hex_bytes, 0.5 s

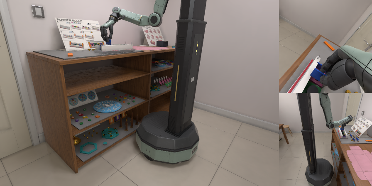R -257 55 1388, 4 99 -13, -70 -6 -71, 0, tips 19 46 148, 31 65 150, 8 64 150, -13 52 67. Base. Camera 1045, 1 35 94, 100 -2 0

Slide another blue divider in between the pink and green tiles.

7F97E77FF75D7ED7CFFF0800800800800800800800800800800800800800800800
